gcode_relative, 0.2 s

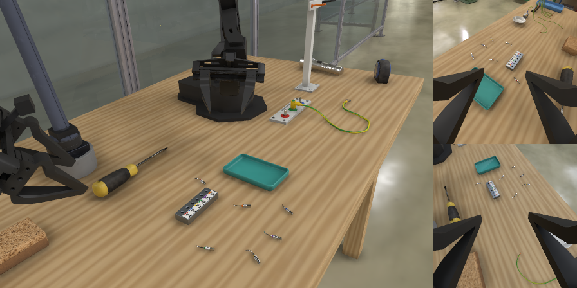R 311 -123 181, 18 65 -74, 96 -29 -3, 66. L 264 219 135, 47 -67 -57, -79 -61 6, 59. Camera 685 -253 408, -60 63 -49, 74 67 -5

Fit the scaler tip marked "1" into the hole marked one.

T1 G91 G1 X-1.0 Y0.8 Z0.6 A0.4 B0.5 C-0.2 S66.0
T2 G91 G1 X2.5 Y-11.8 Z-14.1 A0.9 B3.1 C4.9 S55.1
